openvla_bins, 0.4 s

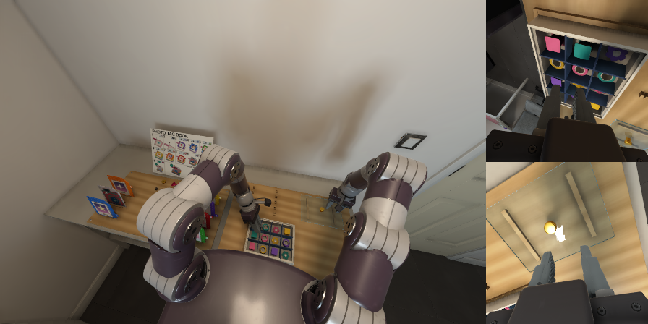R 448 227 816, 0 67 74, 88 36 -32, 38. L 69 299 750, 35 86 37, 35 -49 80, 20. Base. Camera 1711, 0 -67 -74

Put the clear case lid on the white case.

121 134 163 128 99 94 102 80 93 129 156 146 174 54 128 128 128
